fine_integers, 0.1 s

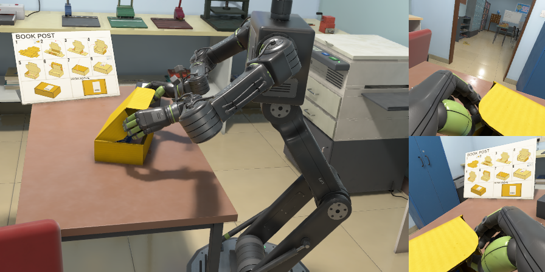R 462 -103 135, 72 33 -61, 54 -82 20, 15, tips 16 33 124, 21 65 125, 4 60 125, -12 59 121, -28 61 110. L 477 120 136, 68 -42 -60, -63 -75 -20, 2, tips 16 -38 124, 21 -58 126, 5 -54 124, -12 -51 122, -28 -52 109. Base. Camera 291 1574 762, -4 -91 -40, -100 1 8
46231,-10286,13529,-25938,-9188,-13479,1490,1620,3271,12413,2093,6509,12526,434,6012,12461,-1245,5929,12132,-2762,6104,10965,47725,12046,13647,24842,-10470,13356,234,1609,-3835,12413,2082,-5772,12601,464,-5365,12380,-1224,-5053,12161,-2759,-5241,10940,0,0,0

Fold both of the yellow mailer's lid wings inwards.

45488,-10193,14022,-26444,-9158,-12465,1913,1565,3013,12440,2105,6576,12510,435,6195,12539,-1246,6381,12135,-2768,6648,10965,47757,11792,13273,24812,-10629,13149,0,1280,-4755,12084,2043,-4820,12301,466,-5352,12372,-1225,-5072,12169,-2766,-5235,10940,6,-11,-2
